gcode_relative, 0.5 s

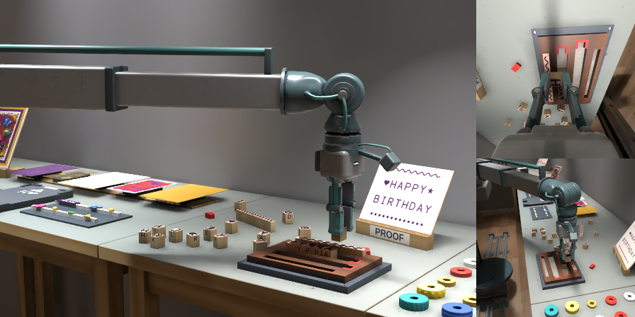R 507 -907 80, 0 0 -100, -100 1 0, 21. Base. Camera -551 -1499 381, 78 61 -15, 61 -79 0

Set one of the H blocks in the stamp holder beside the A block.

G91 G1 X-8.3 Y-5.3 Z-15.5 A0.1 B-0.1 C0.5 S11.0
